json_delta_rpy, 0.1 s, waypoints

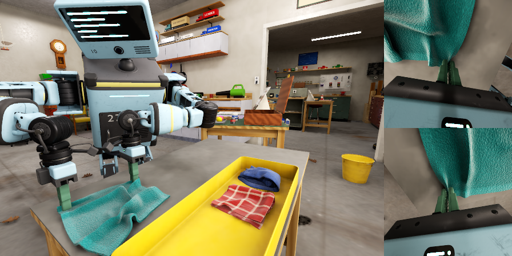R 476 -249 15, 4 2 -100, 93 36 4, 5. L 414 -53 15, 5 1 -100, -97 -22 -5, 5. Base. Camera 1041 -160 302, -86 47 -18, 48 87 -2

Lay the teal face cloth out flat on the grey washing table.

{"right": {"position": {"x": 2.7, "y": 0.8, "z": -2.0}, "rotation": {"roll": -0.3, "pitch": 0.5, "yaw": 0.1}, "grip": 0.03}, "left": {"position": {"x": 2.7, "y": 0.8, "z": -2.0}, "rotation": {"roll": 0.2, "pitch": 0.4, "yaw": 0.3}, "grip": 0.01}, "base": {"forward": -0.7, "left": 0.2, "turn_left": 0.0}}
